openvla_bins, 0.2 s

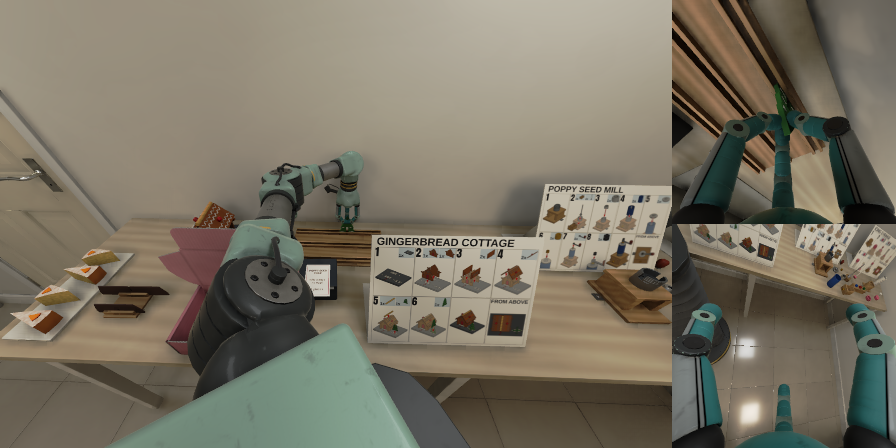R 375 364 -135, 30 5 95, 92 25 -30, 142, tips 0 -82 147, 71 41 147, -71 41 147. L 44 -15 890, 0 76 65, 4 -64 76, 3, tips 0 12 146, 5 -6 144, -6 -6 144. Base. Head 62 40. Camera 1444, 0 -76 -65

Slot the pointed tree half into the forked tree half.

128 128 128 128 128 128 255 128 128 128 128 128 128 128 128 128 128 125 125 128 128 128 20 128 128 128 129 130 128 128 128 128 128 128 128 128 128
